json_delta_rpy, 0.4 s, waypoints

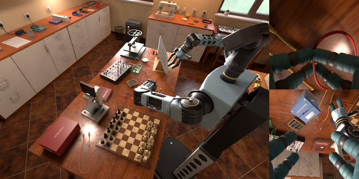R 441 -138 1146, 32 30 -90, -68 73 0, 48, tips 19 -32 131, 19 32 131, -19 32 131, -19 -32 131. L 456 39 803, 0 0 -100, 27 96 0, 0, tips 19 4 110, 19 -7 110, -19 -6 129, -19 7 129. Base. Camera -9 654 1734, 50 -48 -72, -65 -76 5

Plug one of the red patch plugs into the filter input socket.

{"right": {"position": {"x": -0.2, "y": 0.2, "z": 0.1}, "rotation": {"roll": -0.1, "pitch": 0.0, "yaw": 0.0}}, "left": {"position": {"x": 89.0, "y": 22.9, "z": 144.5}, "rotation": {"roll": -3.8, "pitch": -12.4, "yaw": 0.4}, "thumb": {"thumb_x": 0.0, "thumb_y": -8.0, "thumb_z": -6.1}, "index": {"index_x": 0.0, "index_y": 12.1, "index_z": -9.2}, "middle": {"middle_x": 0.0, "middle_y": 3.8, "middle_z": -1.4}, "ring": {"ring_x": 0.0, "ring_y": -4.1, "ring_z": -1.6}}}
